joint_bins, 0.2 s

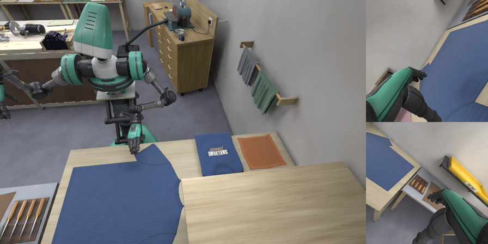R joints 10 60 51 119 74 -115 5, 330 -469 399, 0 0 -100, 100 0 0, 96, tips 15 -12 123, 21 106 124, 4 106 125, -13 107 122, -28 104 102. L joints 26 39 -28 125 17 -75 19, 517 173 198, 32 17 -93, -91 34 -25, 96, tips 15 12 123, 21 -106 124, 4 -106 125, -13 -107 122, -28 -104 102. Torso joints 291. Base. Camera 1129 353 1126, -63 10 -77, 13 99 2

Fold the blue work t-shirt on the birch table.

128 128 128 128 128 128 128 255 128 128 128 128 128 128 128 128 128 128 128 128 128 128 128 113 138 145 131 149 115 154 255 128 128 128 128 128 128 128 128 128 128 128 128 128 128 128 128 128 128 128
